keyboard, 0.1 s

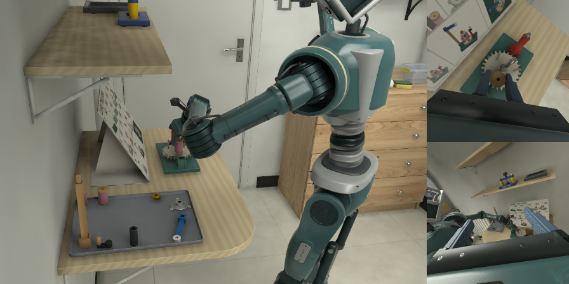R 286 157 1608, -76 7 -65, -64 12 76, 110. L -97 637 1347, -34 83 45, 79 -1 61, 31. Base. Camera 729, 2 43 90, 100 -4 0

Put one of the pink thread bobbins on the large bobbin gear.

L> f2 x30
